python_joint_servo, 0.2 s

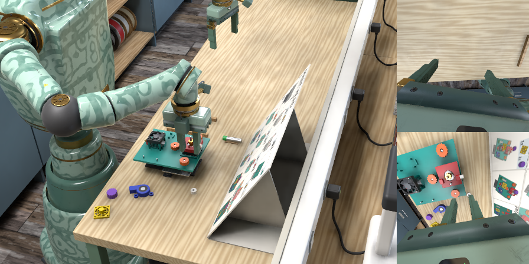R joints 87 40 -85 94 118 -108 -2, 508 -207 122, 0 0 -100, 100 0 0, 28. L joints 95 65 -92 113 121 -105 65, 432 317 151, 1 0 -100, -29 -96 0, 110. Torso joints 357. Base. Camera 973 -1252 1055, -31 73 -61, 94 34 -6
right.servo_j([1.519, 0.701, -1.491, 1.633, 2.056, -1.890, -0.035])
right.gripper.move(0.028)
left.servo_j([1.664, 1.133, -1.611, 1.974, 2.120, -1.840, 1.127])
left.gripper.move(0.110)
torso.move(0.357)
base.move(0.000, 0.000, 0.000)

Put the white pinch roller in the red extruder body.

right.servo_j([1.432, 0.738, -1.463, 1.554, 1.965, -1.826, -0.182])
right.gripper.move(0.032)
left.servo_j([1.663, 1.133, -1.611, 1.973, 2.120, -1.840, 1.126])
